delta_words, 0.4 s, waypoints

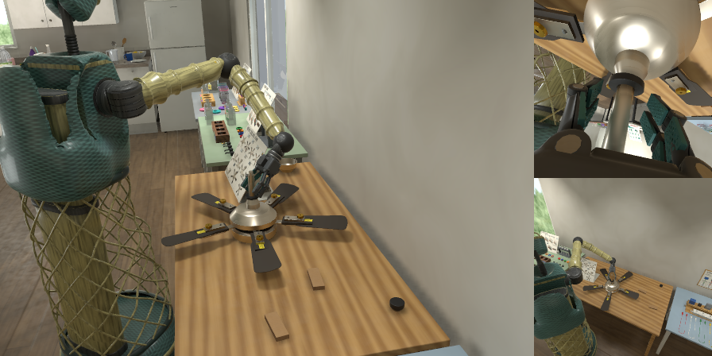R -89 746 1679, -58 69 -43, 60 0 -80, 70. Base. Camera 1708, -2 39 92, 100 4 0

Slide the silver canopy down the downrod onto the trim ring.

R right 41 up 51 away 54 tipaway 1 ccw 4 tipright 2 B500500500
